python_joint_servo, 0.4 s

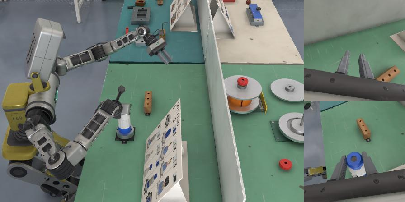R joints 110 65 -89 114 -55 57 -24, 423 -128 170, 24 73 -64, 95 -32 0, 37. L joints 84 32 -43 55 -94 73 -31, 680 212 180, 57 -59 -57, -72 -70 0, 23. Torso joints 242. Base. Camera 442 -1343 1214, 7 76 -64, 99 -11 -2
right.servo_j([1.928, 1.141, -1.545, 1.996, -0.963, 1.002, -0.413])
right.gripper.move(0.037)
left.servo_j([1.461, 0.558, -0.748, 0.962, -1.644, 1.277, -0.532])
left.gripper.move(0.023)
torso.move(0.242)
base.move(0.000, 0.000, 0.000)

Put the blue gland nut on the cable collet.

right.servo_j([1.969, 1.168, -1.575, 2.079, -1.094, 0.941, -0.205])
right.gripper.move(0.023)
base.move(0.000, 0.000, 0.001)
